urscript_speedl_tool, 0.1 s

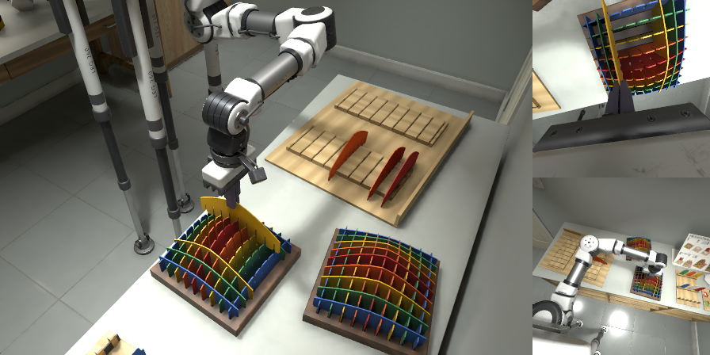R -67 640 595, 0 100 -1, -58 0 -81, 1. Base. Camera 1631, 0 69 72, 100 -1 0

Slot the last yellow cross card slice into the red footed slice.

speedl(in_tool([-0.001, 0.000, 0.085, 0.00, 0.00, 0.00]), a=5)
rq_move(254)
set_base([0.000, 0.000, 0.00])
